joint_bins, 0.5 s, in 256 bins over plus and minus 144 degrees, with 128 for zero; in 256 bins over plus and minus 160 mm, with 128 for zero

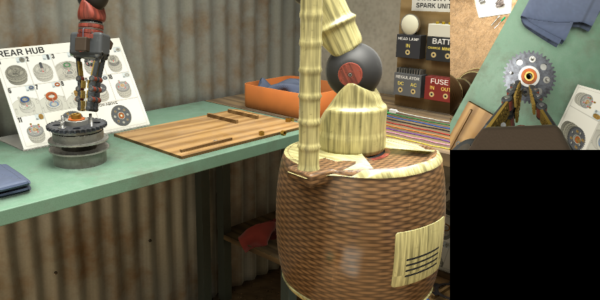R joints -36 27 17 75 18 63 -98, 524 459 985, -17 21 -96, 80 59 -2, 18. Torso joints 152. Base. Camera -975 1071 1306, 79 -55 -27, -57 -82 -1

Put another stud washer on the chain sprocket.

129 128 128 128 128 128 127 32 128 128 128 128
